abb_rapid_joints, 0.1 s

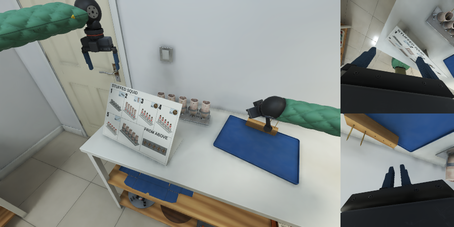R joints 77 74 -89 123 32 -64 50, 760 -434 153, 73 -17 -67, -11 93 -35, 17. L joints 105 50 -92 97 -80 98 -133, 806 298 375, 0 0 -100, 0 -100 0, 110. Torso joints 728. Base. Camera 149 -1 638, 77 0 -63, 0 -100 0
T_ROB_R: MoveAbsJ [76.8,73.8,-89.5,122.9,32.3,-64.2,49.8], vmax, fine, tool0;
T_ROB_R: g_MoveTo 17.0;
T_ROB_L: MoveAbsJ [104.6,50.4,-91.7,96.9,-79.8,98.1,-132.9], vmax, fine, tool0;
T_ROB_L: g_MoveTo 110.0;
Set_torso [727.7];
Set_base [0.0,0.0,0.0];

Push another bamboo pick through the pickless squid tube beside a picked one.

T_ROB_R: MoveAbsJ [76.5,75.7,-87.7,121.6,38.6,-64.0,53.5], vmax, fine, tool0;
Set_base [0.1,0.0,0.0];
